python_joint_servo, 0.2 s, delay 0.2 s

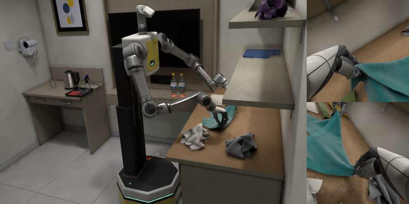R joints 20 24 -28 99 34 -62 -4, 633 -156 79, 6 4 -100, 77 64 7, 1, tips 19 51 133, 24 69 135, 6 67 135, -11 63 132. L joints 32 49 -62 90 3 -29 79, 694 235 83, 23 -21 -95, -96 12 -26, 0, tips 17 -41 135, 26 -55 136, 6 -54 136, -11 -51 132. Torso joints 865. Base. Camera 884 -1787 887, -37 85 -36, 92 38 -7
right.servo_j([0.341, 0.423, -0.486, 1.735, 0.589, -1.090, -0.070])
right.gripper.move(0.001)
right.move_thumb(0.019, 0.051, 0.133)
right.move_index(0.024, 0.069, 0.135)
right.move_middle(0.006, 0.067, 0.135)
right.move_ring(-0.011, 0.063, 0.132)
left.servo_j([0.559, 0.855, -1.090, 1.564, 0.060, -0.505, 1.376])
left.gripper.move(0.000)
left.move_thumb(0.017, -0.041, 0.135)
left.move_index(0.026, -0.055, 0.136)
left.move_middle(0.006, -0.054, 0.136)
left.move_ring(-0.011, -0.051, 0.132)
torso.move(0.865)
base.move(0.000, 0.000, 0.000)

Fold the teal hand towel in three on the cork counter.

right.servo_j([0.352, 0.421, -0.485, 1.715, 0.595, -1.080, -0.078])
right.gripper.move(0.000)
right.move_thumb(0.022, 0.078, 0.118)
right.move_index(0.023, 0.054, 0.129)
right.move_middle(0.006, 0.056, 0.131)
left.servo_j([0.568, 0.844, -1.091, 1.544, 0.063, -0.498, 1.371])
left.move_thumb(0.021, -0.078, 0.118)
left.move_index(0.020, -0.034, 0.126)
left.move_middle(0.006, -0.044, 0.130)
left.move_ring(-0.011, -0.052, 0.131)
